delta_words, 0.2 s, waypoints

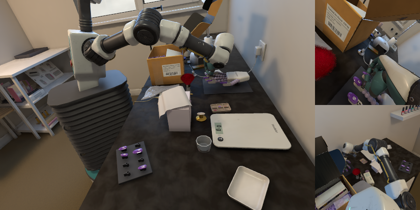R 211 393 822, -1 99 10, -10 -10 99, 0, tips 19 37 104, 18 56 109, 7 45 65, -10 42 58, -22 41 53. Base. Camera 1195, -9 55 83, 99 16 0

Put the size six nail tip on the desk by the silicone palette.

R left 1 up 12 near 8 tipaway 0t500502500i501495497m500500500r500500500l501500501 B500500500
